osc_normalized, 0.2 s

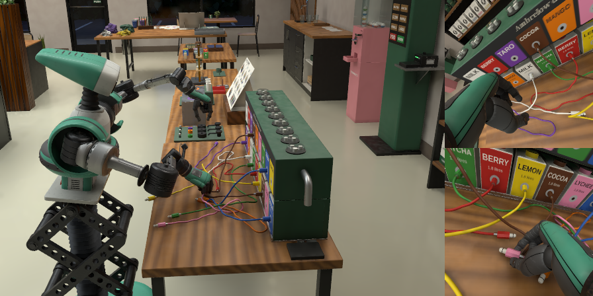R 470 81 21, 15 33 -93, 95 -32 4, 3, tips 15 34 125, 16 59 126, 6 44 65, -10 41 57, -21 41 52. L 471 331 263, 0 0 -100, -98 -18 0, 13, tips 15 -27 124, 15 -67 126, 6 -44 74, -10 -40 66, -21 -39 60. Base. Camera 452 -1653 875, 5 93 -36, 100 -6 -2

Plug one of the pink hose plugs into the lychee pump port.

[0.031, 0.007, 0.190, 0.051, 0.060, -0.167, 1.00, -0.007, -0.015, 0.012, -0.002, 0.019, 0.014, 0.000, 0.000, 0.000, 0.002, 0.011, -0.005, 0.000, 0.000, 0.000, 0.000, 0.000, 0.000, 0.000, 0.000, 0.000, 0.72, 0.000, 0.000, 0.000, 0.000, 0.000, 0.000, 0.000, 0.000, 0.000, 0.000, 0.000, 0.000, 0.000, 0.000, 0.000, 0.000, 0.000, 0.000]
